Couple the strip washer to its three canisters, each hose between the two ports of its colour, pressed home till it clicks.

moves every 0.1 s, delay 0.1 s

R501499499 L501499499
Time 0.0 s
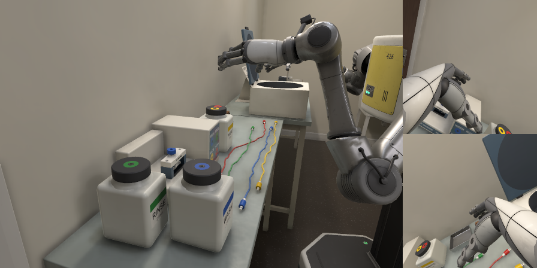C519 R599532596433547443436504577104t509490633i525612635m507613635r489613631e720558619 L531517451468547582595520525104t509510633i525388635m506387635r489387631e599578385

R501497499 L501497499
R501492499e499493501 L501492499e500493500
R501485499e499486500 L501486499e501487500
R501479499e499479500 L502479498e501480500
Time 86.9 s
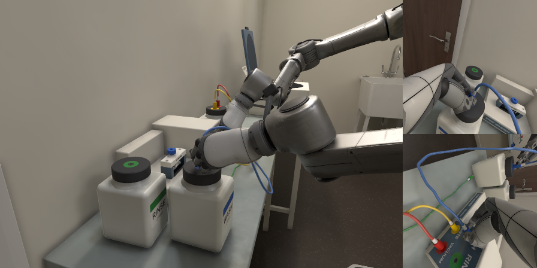C519 R518583463455577545464530412003t516536634i518562634m507549567r489547560e606515525 L503562383472564572593499536002t517461633i517436636m507451568r489453560e601510296

Rt505537482 L502497501t505462480
Rt505537482 L502497501t505462480
Rt505537482 Lt505462480
Rt505537482 Lt505462480
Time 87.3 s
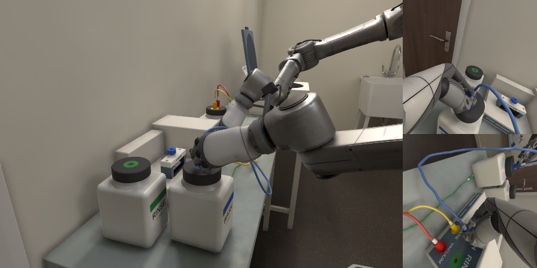C519 R518583463455577545464530412003t516536634i518561634m507549567r489547560e606515525 L503562383473564572593499536002t517461633i517435636m507451568r489453560e601509295

Rt505537482 Lt504467484i507536481
Rt505537482 Lt501486495i502516494
Rt505537482 Lt500501500i500499500
Rt505537482
Rt504537482
Rt504537482 Lt500500499i500501500
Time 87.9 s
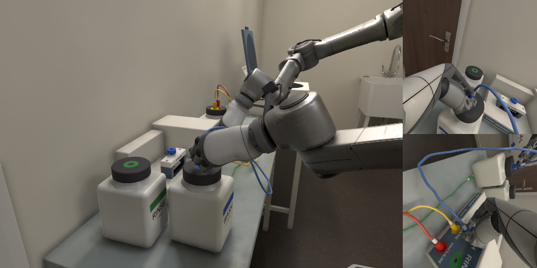C519 R518583463455577545464530412003t516536634i518562634m507549567r489547560e606515525 L503561383473564572593499536005t516463634i517432636m507451568r489453560e601509295

Rt504537482 Lt500502500i500499500
Rt504537482 Lt499506500i500496499m500500502r500501502
Rt504537482 Lt498509500i499492498m500502504r500503506
Rt504537482 Lt499507501i500494499m500502508r500503507
Rt504537482 Li499497500m500501504r500502507
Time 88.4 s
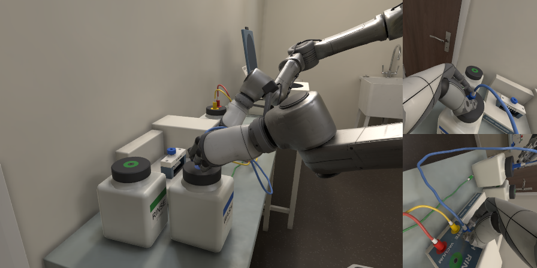C519 R518583463455577545464530412003t516536634i518562634m507549567r489547560e606515525 L503561383473564572593499536014t515470633i516427635m507452571r489455564e601509295

Rt504537482 Lm500500507r500501505
Rt504537482 Li500501500m500500506
Rt504537482 Lr500500502
Rt504537482 L501498500
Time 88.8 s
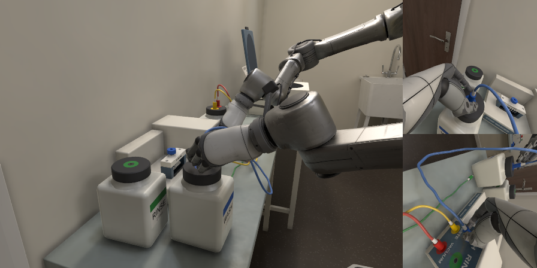C519 R518583463455577545464530412003t516536634i518562634m507549567r489547560e606515525 L503561383473564572593499536017t515472634i516425635m507453579r489457570e601509295

Rt504537482 L503494495i500501500
Rt504537482 L506487489
Rt504537482 L509472490496505501500
Rt504537482 L510456497492512501500e497443490
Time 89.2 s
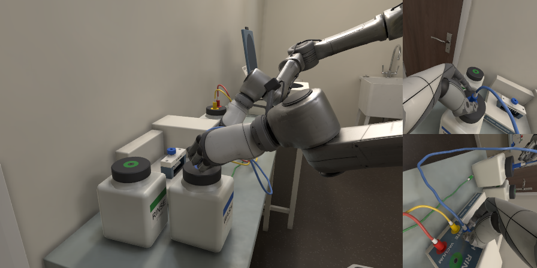C519 R518583463455577545464530412003t516536634i518561634m507549567r489547560e606515525 L505556379474565571594500534016t515472634i516426635m507453580r489457571e603502292

Rt504537482 L509448511488518501500e486432499
Rt504536482e499500498 L506449524486520502500e481435508
Rt504536482 L502458538485521502500e474451517
Rt504536483 L497469549486520502500e465467528
